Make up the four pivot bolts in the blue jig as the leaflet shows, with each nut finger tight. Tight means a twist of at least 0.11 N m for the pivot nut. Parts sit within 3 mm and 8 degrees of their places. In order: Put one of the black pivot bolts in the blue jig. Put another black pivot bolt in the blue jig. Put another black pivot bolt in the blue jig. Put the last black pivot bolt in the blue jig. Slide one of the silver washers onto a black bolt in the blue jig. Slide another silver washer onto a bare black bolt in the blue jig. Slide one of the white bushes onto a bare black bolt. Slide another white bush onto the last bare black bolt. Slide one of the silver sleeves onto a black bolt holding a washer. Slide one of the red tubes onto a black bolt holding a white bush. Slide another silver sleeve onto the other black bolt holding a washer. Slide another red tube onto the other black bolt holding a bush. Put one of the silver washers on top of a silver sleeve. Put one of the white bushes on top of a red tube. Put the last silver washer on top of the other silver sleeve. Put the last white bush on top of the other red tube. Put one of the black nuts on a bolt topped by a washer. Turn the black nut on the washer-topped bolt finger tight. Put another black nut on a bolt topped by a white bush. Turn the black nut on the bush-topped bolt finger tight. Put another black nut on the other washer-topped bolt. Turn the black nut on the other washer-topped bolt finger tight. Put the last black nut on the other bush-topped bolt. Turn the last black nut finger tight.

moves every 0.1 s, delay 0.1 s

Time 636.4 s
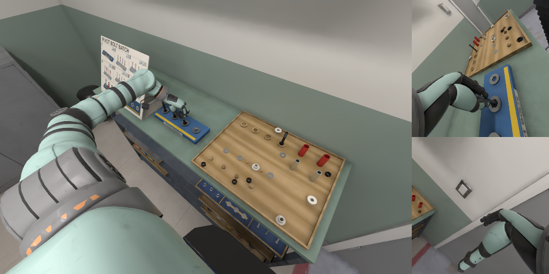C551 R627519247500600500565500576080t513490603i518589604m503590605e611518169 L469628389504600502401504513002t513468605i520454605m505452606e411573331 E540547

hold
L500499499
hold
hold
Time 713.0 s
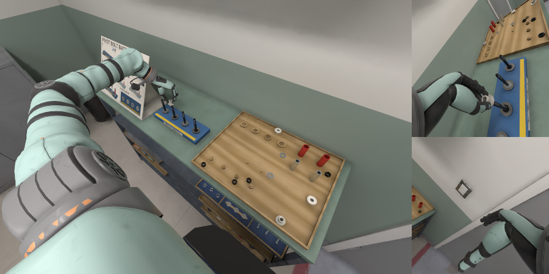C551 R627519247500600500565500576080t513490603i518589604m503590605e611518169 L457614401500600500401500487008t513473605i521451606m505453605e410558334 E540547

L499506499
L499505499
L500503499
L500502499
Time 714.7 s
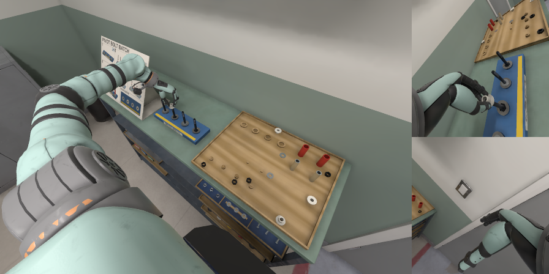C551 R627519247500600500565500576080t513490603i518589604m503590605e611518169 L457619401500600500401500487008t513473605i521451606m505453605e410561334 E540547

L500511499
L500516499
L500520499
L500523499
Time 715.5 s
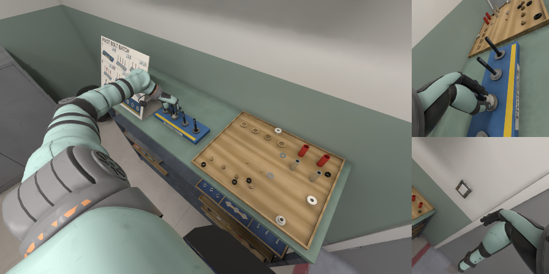C551 R627519247500600500565500576080t513490603i518589604m503590605e611518169 L457634401500600500401500487008t513473605i521451606m505453605e414571334 E540547

hold
hold
hold
Lt500497499i500502499m500501499
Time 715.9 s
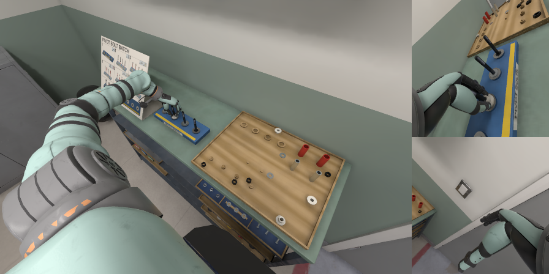C551 R627519247500600500565500576080t513490603i518589604m503590605e611518169 L457635401500600500401500487008t513473605i521451606m505453605e414571334 E540547

Lt500499500i500501500m500501500
Lt500501500i500499500m500499500
Lt500502500i500498500m500498500
Lt500502500i500497500m500497500
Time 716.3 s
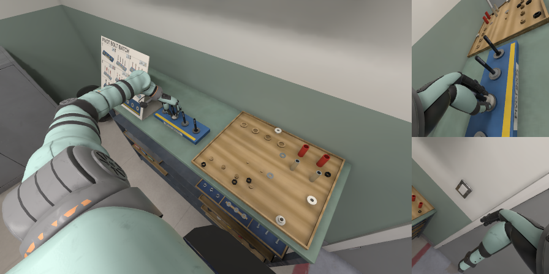C551 R627519247500600500565500576080t513490603i518589604m503590605e611518169 L457635401500600500401500487011t513474605i521449606m505451605e414571334 E540547

Lt500503500i500497500m500497500
Lt500507500i499492500m500492500
Lt500506499i499492499m500491500
Lt500504499i499494499
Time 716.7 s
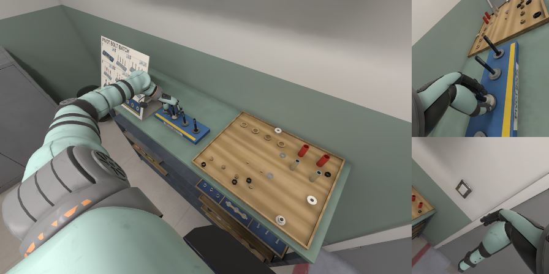C551 R627519247500600500565500576080t513490603i518589604m503590605e611518169 L457634401500600500401500487024t513480605i520443606m505444605e414571334 E540547

Li500498499
hold
hold
Lt500499500
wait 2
L500492499t500501500i500499500m500499500
L500483499t500502500
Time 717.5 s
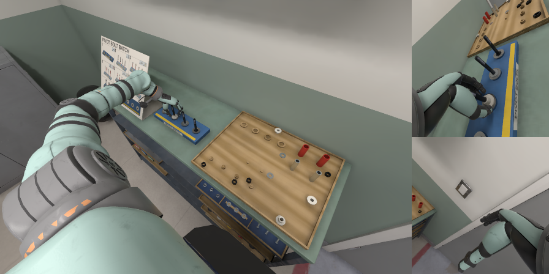C551 R627519247500600500565500576080t513490603i518589604m503590605e611518169 L457634401500600500401500487027t513480604i520441605m505441605e413571334 E540547

L500473499m500499500e494481501
L501465497
L508464489500502500500
L516469479500504500500
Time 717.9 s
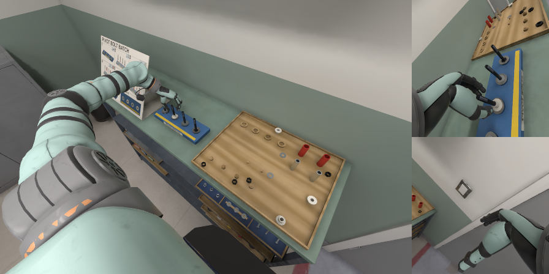C551 R627519247500600500565500576080t513490603i518589604m503590605e611518169 L458622400500600500401500488030t513482604i520440605m505440605e409560333 E540547

L524480469500505500500
L529490462499507500500
L532495459499507499500
L533497459499507499500
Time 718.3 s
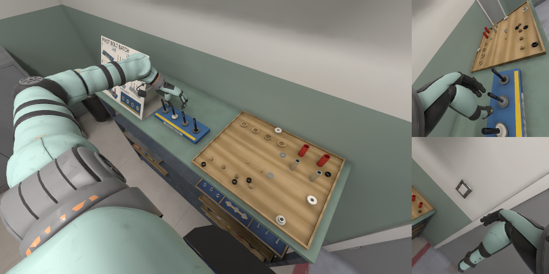C551 R627519247500600500565500576080t513490603i518589604m503590605e611518169 L469614387499600501400499496030t513482604i520440605m505440605e405552330 E540547

L532497460499508499500
L532498460500507499500e502494502
L532498459500507499500
L532499459499508499500
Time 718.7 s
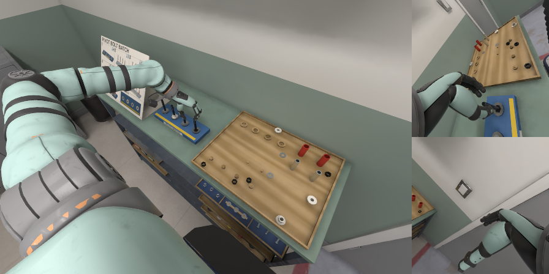C551 R627519247500600500565500576080t513490603i518589604m503590605e611518169 L483614369499600501400499507030t513482604i520440605m505440605e405549331 E540547

L533499460499507499500
L533499459500507500500
L532500459500507500500
L532501460499507499500
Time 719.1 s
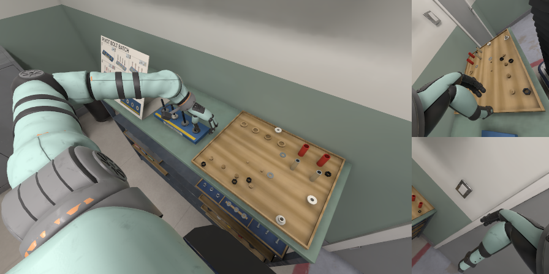C551 R627518247500600500565500576080t513490603i518589604m503590605e611518169 L497614351499600501402499518030t513482604i520440605m505440605e409554334 E540547

L532501460499507499500
L532501460500507499500
L532501460500507499500
L531502460500507500500
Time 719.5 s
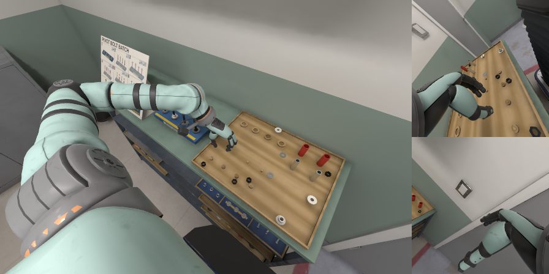C551 R627519247500600500565500576080t513490603i518589604m503590605e611518169 L512615333500600500404500528030t513482604i520440605m505440605e420565340 E540547

L531502460500507500500
L532503461500507499500
L531505461500507499500
L531505460499507500500
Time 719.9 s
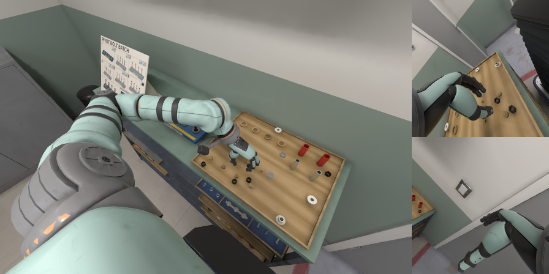C551 R627519247500600500565500576080t513490603i518589604m503590605e611518169 L526617315500600501408499539030t513482604i520440605m505440605e437577344 E540547

L531506461499507500500
L531508462500507499500e546525494
L530510462500507499500e544525489
L528513463500507499500e542523486
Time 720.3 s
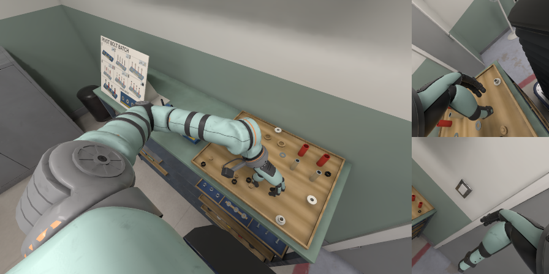C551 R627519247500600500565500576080t513490603i518589604m503590605e611518169 L540622298499600500413499548030t513482604i520440605m505440605e459588342 E540547

L523517469500506499500
L517519477500505499500
L509516487500503499500
L502511496500502499500
